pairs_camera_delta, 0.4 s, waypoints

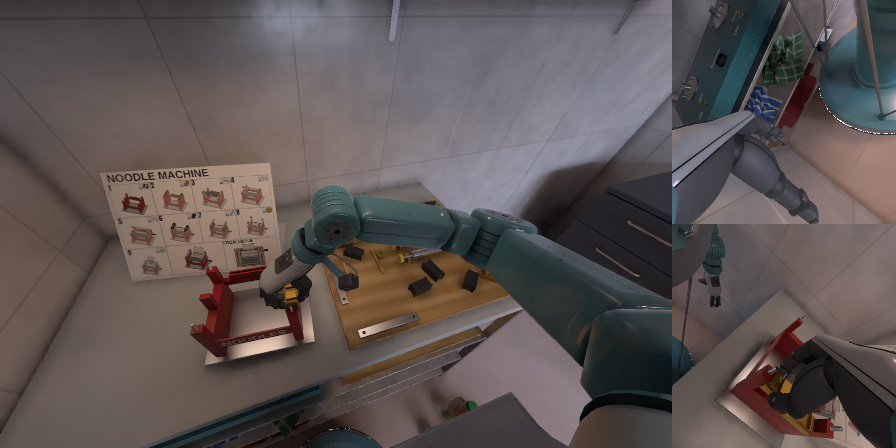R -89 152 451, 7 69 72, -98 19 -9, 22, tips 15 29 123, 21 66 125, 4 67 125. L -308 700 352, -14 95 29, 6 30 -95, 96, tips 15 12 123, 21 -106 124, 4 -106 125. Base. Head -17 43. Camera 1360, 0 -73 -69

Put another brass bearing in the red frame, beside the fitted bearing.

R: position x=+1 y=+19 z=+19 rotation rx=+0.2 ry=+0.0 rz=+0.0 grip=-15 thumb thumb_x=+3 thumb_y=+19 thumb_z=-6 index index_x=-1 index_y=-14 index_z=-4 middle middle_x=+0 middle_y=-6 middle_z=-2 | L: position x=+0 y=+0 z=+0 thumb thumb_x=+0 thumb_y=+0 thumb_z=+0 | base forward=+0 left=+0 turn_left=+0.0
